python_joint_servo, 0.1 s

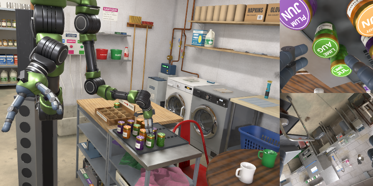R joints 59 12 135 -36 -111 -66, 287 -677 1304, 43 -70 -57, 88 19 43, 126, tips 0 -75 146, 12 74 147, -12 74 147. L joints -20 6 90 -42 -95 -69, 533 145 963, 26 -1 -97, 2 100 0, 57, tips 0 38 145, 12 -37 147, -12 -37 146. Torso joints 814. Base. Camera 651 -1230 1549, -14 96 -25, 98 17 8
right.servo_j([1.028, 0.204, 2.358, -0.622, -1.933, -1.152])
right.gripper.move(0.126)
right.move_thumb(0.000, -0.075, 0.146)
right.move_index(0.012, 0.074, 0.147)
right.move_middle(-0.012, 0.074, 0.147)
left.servo_j([-0.352, 0.096, 1.563, -0.737, -1.658, -1.210])
left.gripper.move(0.057)
left.move_thumb(0.000, 0.038, 0.145)
left.move_index(0.012, -0.037, 0.147)
left.move_middle(-0.012, -0.037, 0.146)
torso.move(0.814)
base.move(0.000, 0.000, 0.000)

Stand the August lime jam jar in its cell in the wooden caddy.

left.servo_j([-0.353, 0.101, 1.489, -0.743, -1.608, -1.164])
left.gripper.move(0.058)
